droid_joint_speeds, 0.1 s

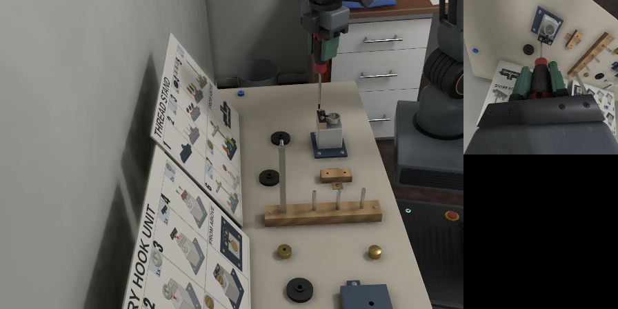R joints -35 3 86 0 90 -13, 380 224 261, 1 2 -100, -74 68 0, 32. Torso joints 380. Base. Camera 289 1244 807, 24 -74 -63, -97 -24 -8

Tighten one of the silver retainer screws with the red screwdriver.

[-0.02, 0.04, -0.05, 0.00, 0.08, -2.01, 0.77, 0.000, 0.000, 0.000, 0.00]
